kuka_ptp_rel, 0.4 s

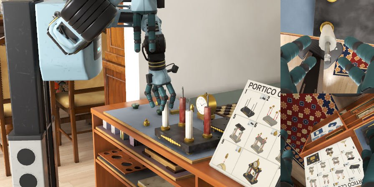R joints 128 73 -84 136 130 -109 -19, 268 -231 424, 0 0 -100, 0 100 0, 112, tips 19 -66 131, 19 66 131, -19 66 131, -19 -66 131. L joints 86 51 -107 137 -112 82 36, 320 151 147, 8 6 -99, 61 -79 0, 47, tips 18 32 131, 19 -31 131, -19 -26 130, -19 26 130. Torso joints 749. Base. Camera 276 -1463 603, -2 97 -25, 100 1 -2

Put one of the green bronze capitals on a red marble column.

L: PTP_REL {A1 1.52, A2 0.08, A3 1.70, A4 0.16, A5 2.82, A6 1.16, A7 -0.63}
L: GRIP(48.0)
L: SET_index({index_x 0.0, index_y 1.0, index_z 0.3})
L: SET_ring({ring_x 0.0, ring_y 2.0, ring_z 0.8})
